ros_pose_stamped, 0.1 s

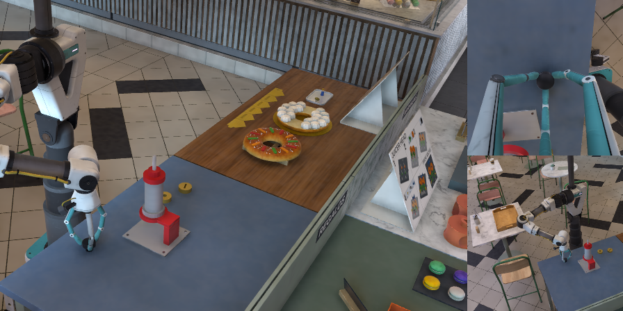R 340 -342 30, 0 0 -100, -70 72 0, 33, tips 0 -21 198, 19 11 199, -21 13 199. Base. Camera 1108 -1410 1170, -26 81 -53, 93 36 9
pose: {position: {x: 0.3398, y: -0.3418, z: 0.0297}, orientation: {x: 0.377, y: -0.926, z: -0.002, w: 0.000}}
gripper: {position: 0.0327}
thumb: {thumb_x: 0.0000, thumb_y: -0.0212, thumb_z: 0.1981}
index: {index_x: 0.0190, index_y: 0.0114, index_z: 0.1994}
middle: {middle_x: -0.0211, middle_y: 0.0131, middle_z: 0.1991}
base: {forward: 0.0000, left: 0.0000, turn_left: 0.000}

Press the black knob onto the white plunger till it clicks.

pose: {position: {x: 0.3428, y: -0.3384, z: 0.0655}, orientation: {x: 0.377, y: -0.926, z: -0.002, w: 0.000}}
gripper: {position: 0.0180}
thumb: {thumb_x: 0.0000, thumb_y: 0.0009, thumb_z: 0.1911}
index: {index_x: -0.0116, index_y: -0.0070, index_z: 0.1859}
middle: {middle_x: 0.0087, middle_y: -0.0052, middle_z: 0.1871}
base: {forward: 0.0000, left: 0.0001, turn_left: 0.000}
